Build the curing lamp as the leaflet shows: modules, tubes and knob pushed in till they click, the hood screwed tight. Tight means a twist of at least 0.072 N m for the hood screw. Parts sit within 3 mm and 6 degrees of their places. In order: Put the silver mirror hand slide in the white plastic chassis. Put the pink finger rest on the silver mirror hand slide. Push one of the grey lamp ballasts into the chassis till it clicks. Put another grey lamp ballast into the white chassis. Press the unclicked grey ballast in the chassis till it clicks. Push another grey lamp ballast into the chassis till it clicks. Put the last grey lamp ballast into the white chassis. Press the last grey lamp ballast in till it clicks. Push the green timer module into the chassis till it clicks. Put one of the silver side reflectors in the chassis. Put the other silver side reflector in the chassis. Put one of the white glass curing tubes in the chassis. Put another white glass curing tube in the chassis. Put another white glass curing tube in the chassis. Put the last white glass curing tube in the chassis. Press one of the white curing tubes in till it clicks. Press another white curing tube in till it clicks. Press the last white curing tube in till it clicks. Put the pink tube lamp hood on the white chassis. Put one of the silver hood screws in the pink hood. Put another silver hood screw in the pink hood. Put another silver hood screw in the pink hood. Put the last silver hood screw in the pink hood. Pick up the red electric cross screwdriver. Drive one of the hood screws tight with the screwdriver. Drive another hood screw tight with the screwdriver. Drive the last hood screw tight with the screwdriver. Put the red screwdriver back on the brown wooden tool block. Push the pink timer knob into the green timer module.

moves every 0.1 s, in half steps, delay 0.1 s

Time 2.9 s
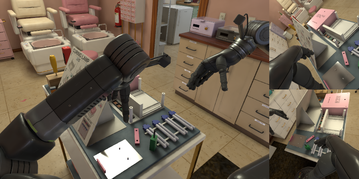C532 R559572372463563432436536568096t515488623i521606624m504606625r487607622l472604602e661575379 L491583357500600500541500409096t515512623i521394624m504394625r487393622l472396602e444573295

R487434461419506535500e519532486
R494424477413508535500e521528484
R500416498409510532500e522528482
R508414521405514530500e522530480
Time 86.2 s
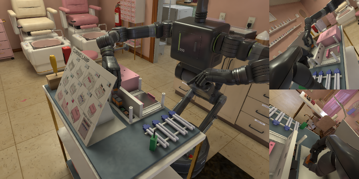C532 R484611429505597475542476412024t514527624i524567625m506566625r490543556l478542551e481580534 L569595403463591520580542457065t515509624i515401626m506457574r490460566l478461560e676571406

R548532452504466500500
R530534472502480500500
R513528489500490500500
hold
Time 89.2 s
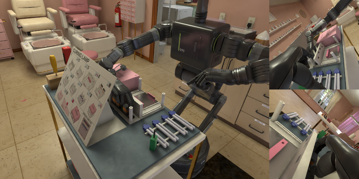C532 R493631420517595474563469429038t515520625i524574625m507572625r490541559l478541553e489593521 L569595403463591520580542457065t515509624i515401626m506457574r490460566l478461560e676571406

Rr500500504
Rr500500502l501500502
Rr500500502
Rl500500502
R502496500503504508500r500500501
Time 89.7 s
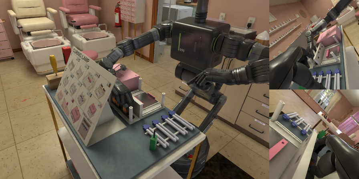C532 R493631420517595474563469429038t515520625i524573625m507573625r490540565l479539558e489593521 L569595403463591520580542457065t515509624i515401626m506457574r490460566l478461560e676571406

R506492499514510525500l500500501
R508488499523514536500
R508486499525516540500
R506490499517512532500
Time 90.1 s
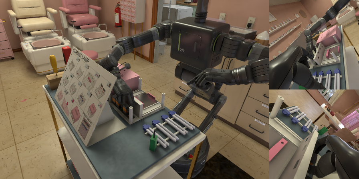C532 R494630420502598482562485423038t515520625i524573625m507573625r490540566l478539559e488587521 L569595403463591520580542457065t515509624i515401626m506457574r490460566l478461560e676571406

hold
R500498504502502504500
hold
R500498504500500500500
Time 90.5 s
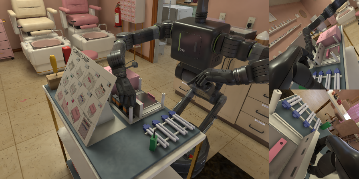C532 R494629419487599490559499419038t515520625i524573625m507573625r490540566l478539559e488581519 L569595403463591520580542457065t515509624i515401626m506457574r490460566l478461560e676571406

Rt500503500i500497500m500497500
Rt500506500i500495500m500495500
Ri500495500m500495500
Rt500505500i500495500m500495500
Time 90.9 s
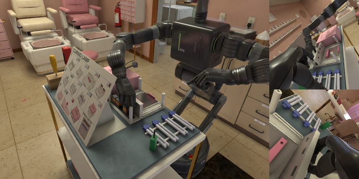C532 R494629419487599490559500419032t515523625i524570625m507570625r490540566l478539559e488581519 L569595403463591520580542457065t515509624i515401626m506457574r490460566l478461560e676571406

Rt500505500i500495500m500495500
Rt500500499i500497500m500497500
Rt501515496i499493498m499493497r500500499l501500499
R500498502t503531488i498486495m499487493r500500497l500500497
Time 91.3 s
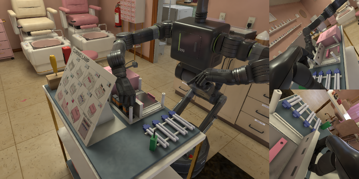C532 R494629419487599490559500419026t515526625i524566626m507566626r490540566l478539559e488581519 L569595403463591520580542457065t515509624i515401626m506457574r490460566l478461560e676571406

Rt505541481i497481492m499481491l501500497
Rr500500497
Ri498480493r500500497l501501498
R502496502l500500498
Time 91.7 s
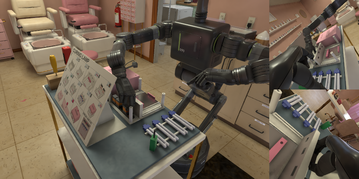C532 R494629419487599490559500419022t515529624i523565625m507566625r490540562l479539556e488581519 L569595403463591520580542457065t515509624i515401626m506457574r490460566l478461560e676571406

Rm498480491r500500497l500500498
Rl500500498
Ri496480492r499501497l500501498
hold
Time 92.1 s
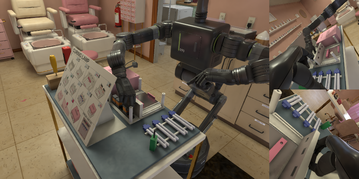C532 R494629419487599490559500419022t515529624i525565625m507566625r491540559l479540553e488581519 L569595403463591520580542457065t515509624i515401626m506457574r490460566l478461560e676571406

hold
R500502502r500501499l500501499
R500508502
R502514504
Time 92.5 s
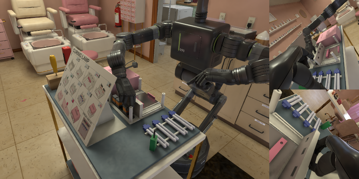C532 R494629419487599490559499419022t515529624i524565625m507566625r490542557l478541552e488581519 L569595403463591520580542457065t515509624i515401626m506457574r490460566l478461560e676571406

R502520504r500501499
R500526502e502506496
R500530502
hold
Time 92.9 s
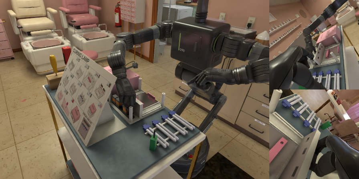C532 R494630419487599489559499419021t514528624i524564625m507565625r490542556l478542551e488581519 L569595403463591520580542457065t515509624i515401626m506457574r490460566l478461560e676571406

hold
R500516504
R500506504
R500502504
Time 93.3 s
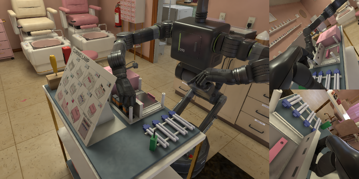C532 R494630419487599489559499419022t514528624i523564625m507565624r490543556l478542551e488581519 L569595403463591520580542457065t515509624i515401626m506457574r490460566l478461560e676571406

R500498504
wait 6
Rt502521493i499490497m499490496
Rt500499500i500499500m500499500
Ri500501500m500501500
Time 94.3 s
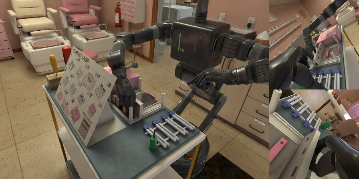C532 R494630419487599490559499419022t514528624i524565625m507565625r490543556l478542551e487581519 L569595403463591520580542457065t515509624i515401626m506457574r490460566l478461560e676571406

Rt500499500i500501500m500501500
Rt500499500i500502500m500502500
Rt500498500i500502500m500502500
Rt501495500i500506500m500505500r500499502l500499501
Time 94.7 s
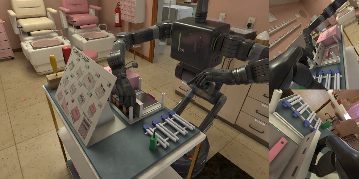C532 R494630420487599490559500419028t514525624i524568625m507568625r490543556l478542551e487581519 L569595403463591520580542457065t515509624i515401626m506457574r490460566l478461560e676571406

Rt501496500r500498506l501497503
Ri500503500m499502500l501498505
Ri500499500l500499503
Ri500499500r500500502l500500502
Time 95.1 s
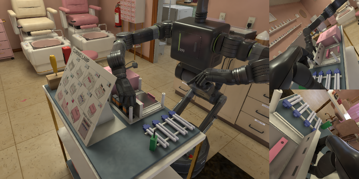C532 R494630420487599490559500419036t515521624i524573625m506572625r490540562l479539555e487581519 L569595403463591520580542457065t515509624i515401626m506457574r490460566l478461560e676571406

Rr500500502l500500502
Rt500501500r500500502
R500496502r500500502l500500502
R500482502r500500502
R500460502l501500502
R497438508500502500500
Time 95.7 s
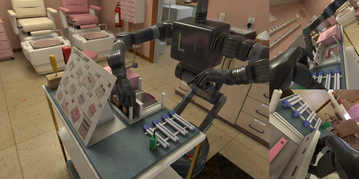C532 R494629419487599490559500419035t515522624i524572625m506572625r490540565l478539558e487580519 L569595403463591520580542457065t515509624i515401626m506457574r490460566l478461560e676571406

R490426519500504500500
R473432540498512500500e476462542
R452454566494520499500e464472575
R439474585494526499500e462484599
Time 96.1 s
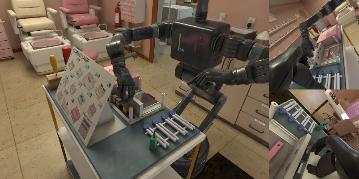C532 R491616423487599490556499417035t515522624i524572625m506572625r490541566l479539560e485574523 L569595403463591520580542457065t515509624i515401626m506457574r490460566l478461560e676571406

R436484591494528499500e467494602
R434490591494528499500e475496602
R434496591494528499500
R436496591494528499500
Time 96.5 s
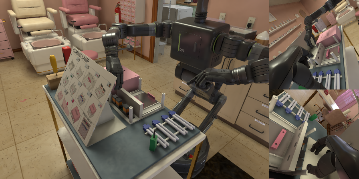C532 R476612443484598488536494407035t515522624i524572625m506572625r490541566l479539560e477571550 L569595403463591520580542457065t515509624i515401626m506457574r490460566l478461560e676571406

R436498591494530499500
R434498591494528501500e502500595
R434500591494528501500e507498589
R434500591494528499500e511500585
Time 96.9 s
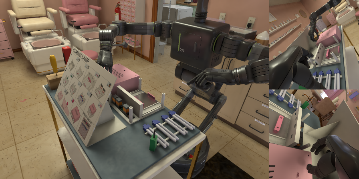C532 R463612461481597487517490402035t515522624i524572625m506572625r490541566l479539560e477572570 L569595403463591520580542457065t515509624i515401626m506457574r490460566l478461560e676571406

R436500591494528499500e515502582
R434498591494528499500e520502578
R434498591494530499500e522502572
R434498591494530501500e524502568
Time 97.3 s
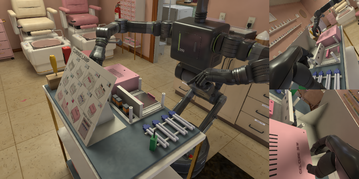C532 R451612477479597486499486401035t515522624i524572625m506572625r490541566l479539560e480572582 L569595403463591520580542457065t515509624i515401626m506457574r490460566l478461560e676571406

R434500591494528501500e526502566
R434500589494528499500
R434502589494528499500
R436504587494528501500
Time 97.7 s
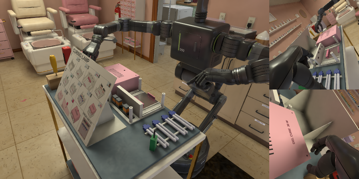C532 R437612496476596487478481404035t515522624i524572625m506572625r490541566l479539560e485573596 L569595403463591520580542457065t515509624i515401626m506457574r490460566l478461560e676571406

R436508589494530501500
R436512587494528499500
R439518583494528499500
R446518572494524501500
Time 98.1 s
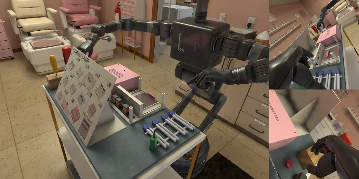C532 R424614514474596487460477411035t515522624i524572625m506572625r490541566l479539560e490574605 L569595403463591520580542457065t515509624i515401626m506457574r490460566l478461560e676571406

R457516557496518502500
R473510536498512500500
R489504517
hold
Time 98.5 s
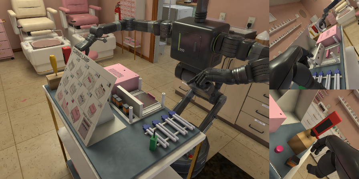C532 R414617526472595488448474419035t515522624i524572625m506572625r490541566l479539560e493574608 L569595403463591520580542457065t515509624i515401626m506457574r490460566l478461560e676571406

hold
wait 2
R500498498
R501498494
hold
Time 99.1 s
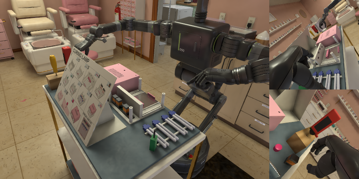C532 R414617527472595488447474419035t515522624i524572625m506572625r490541566l479539560e493574609 L569595403463591520580542457065t515509624i515401626m506457574r490460566l478461560e676571406

hold
hold
R515518489
R526538480t501506500i500498500m500497500r500500499l500500499
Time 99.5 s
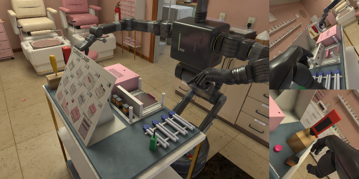C532 R414617526472595488447474419035t515522624i524572625m506572625r490541566l479539560e493574608 L569595403463591520580542457065t515509624i515401626m506457574r490460566l478461560e676571406

R530552478t500501500i500499500m500499500r500499500l499500500
R523552484t500506499i499497499m500497499r500500499l500500499e498500498
R515548491t500498500i500500501m500501500r500500501l500500501e498500498
R504538496i500500501e498508496
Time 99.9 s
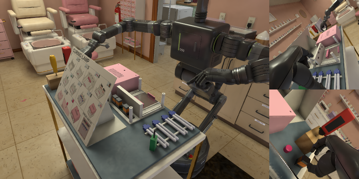C532 R419627522472595488447474419029t515525624i524570625m506570625r490540565l478539559e492575608 L569595403463591520580542457065t515509624i515401626m506457574r490460566l478461560e676571406

R502524500t500497501m500501501e498508498
R500508500
hold
hold
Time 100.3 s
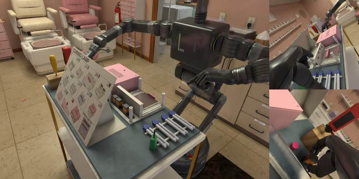C532 R420633522472595488447474419032t515523624i524570626m506570626r490540566l478539560e492576608 L569595403463591520580542457065t515509624i515401626m506457574r490460566l478461560e676571406

hold
Rt500506500i500493500m500494500
Rt500512500i500487500m500488500
Rt500503499i500497499m500498499
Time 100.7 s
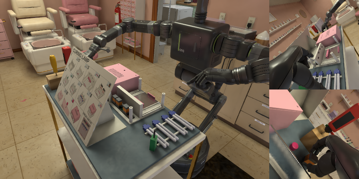C532 R420632522472595488447474419029t515525625i524568626m506569626r490540566l478539560e492576608 L569595403463591520580542457065t515509624i515401626m506457574r490460566l478461560e676571406

Rt501509498i499495498m500496498r500500498l501500498
Rt501517495i499493497m500493497r500500497l501500497
Rt502521493i499489497m500490496r500500497
Rr500500497l501500497
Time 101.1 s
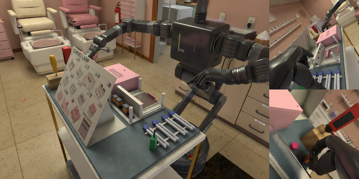C532 R420633522472595488447474419017t515531624i524562625m506563625r490540565l479539558e492576608 L569595403463591520580542457065t515509624i515401626m506457574r490460566l478461560e676571406

Rt502520493i498489497m499490496r500500497
R500498500r500500497l501500498
Rr500500497l500500498
hold
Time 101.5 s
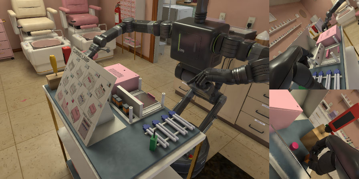C532 R420632522472595488447474419015t515531624i524561625m506562625r490540561l480539555e492576608 L569595403463591520580542457065t515509624i515401626m506457574r490460566l478461560e676571406

Rr500501497l500500498
R504494502502494500500
R507486507506484499500
R515484513510472495500r499501499l500501499
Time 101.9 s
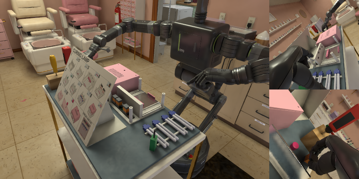C532 R420632522472595488450475417015t515531624i524561625m506562625r491541558l479539553e492576608 L569595403463591520580542457065t515509624i515401626m506457574r490460566l478461560e676571406

R523488516515458491500
R523498514515458493500
R515506507510472495500t502521493r500501499l500501499
R508510503504488498500
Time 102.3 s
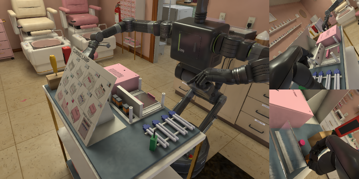C532 R424631525479597491472485405015t515531624i524561625m506562625r490541557l479540552e492576608 L569595403463591520580542457065t515509624i515401626m506457574r490460566l478461560e676571406

R502506500
R502500500500498500500
hold
hold
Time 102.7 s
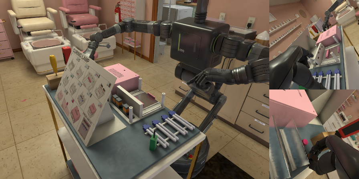C532 R425632525480598492475487404015t515531624i524561625m506562625r490542556l478541551e492576607 L569595403463591520580542457065t515509624i515401626m506457574r490460566l478461560e676571406

Rt501516495i499493497m500493497l500501500
Rt500505498i500497499m500498499
R500498500t500499500i500501500m500501500l500499500
Rt500499500i500501500m500501500l500499500
Rt500499500i500502500m500502500
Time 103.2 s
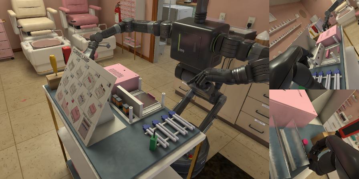C532 R425632525480598492475487404019t515529624i524562625m506563625r490542556l478541551e492576607 L569595403463591520580542457065t515509624i515401626m506457574r490460566l478461560e676571406

Rt500499500i500503500m500502500
Rt500495500i500507500m500506500r500499502l501500501
Rt500495500i500507500r500497503l501498503
Rr500499506l501499505
